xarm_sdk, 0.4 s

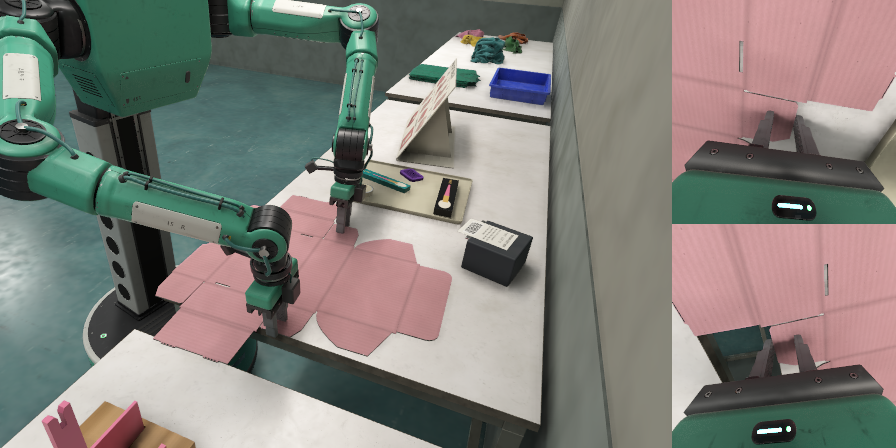R 704 -238 814, -2 9 -100, -24 97 9, 30. L 609 125 814, 2 -8 -100, -26 96 -8, 30. Base. Camera 1131 -714 1422, -46 72 -52, 82 57 5
right.set_servo_cartesian([704.5, -238.3, 813.7, 174.8, 0.3, -166.0])
right.set_gripper_position(234)
left.set_servo_cartesian([608.8, 125.1, 814.1, -175.3, -0.1, -165.1])
left.set_gripper_position(233)
base.move(0.0, 0.0, 0.0)

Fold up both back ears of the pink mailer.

right.set_servo_cartesian([706.2, -204.3, 819.0, 174.2, 0.3, -165.8])
right.set_gripper_position(229)
left.set_servo_cartesian([609.9, 154.8, 818.1, -174.4, -0.1, -165.1])
left.set_gripper_position(229)
base.move(0.0, -0.2, 0.0)
